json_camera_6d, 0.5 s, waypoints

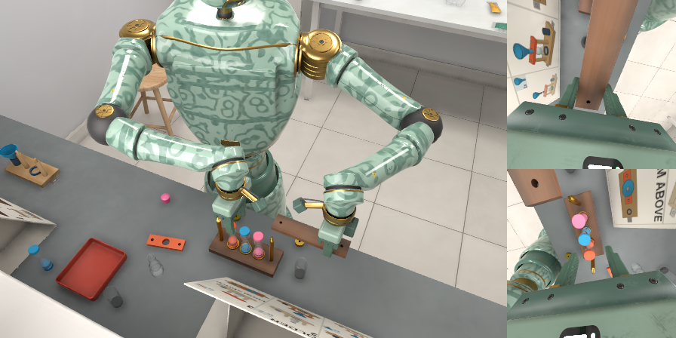R -44 131 986, 5 67 74, -44 68 -59, 50. L 186 178 934, 3 66 75, 44 -68 58, 43. Base. Camera 1002, -2 -66 -75
{"right": {"position": [-0.044, 0.131, 0.986], "rotation": [0.897, 0.297, -0.327, -0.439, 0.677, -0.590], "gripper": 0.050}, "left": {"position": [0.186, 0.178, 0.934], "rotation": [-0.898, -0.310, 0.313, 0.439, -0.685, 0.581], "gripper": 0.043}, "base": [0.000, 0.000, 0.000]}

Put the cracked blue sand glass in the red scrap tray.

{"right": {"position": [-0.023, 0.129, 0.992], "rotation": [0.898, 0.320, -0.301, -0.439, 0.677, -0.590], "gripper": 0.050}, "left": {"position": [0.185, 0.178, 0.934], "rotation": [-0.898, -0.310, 0.313, 0.440, -0.685, 0.582], "gripper": 0.033}, "base": [0.000, 0.000, 0.000]}
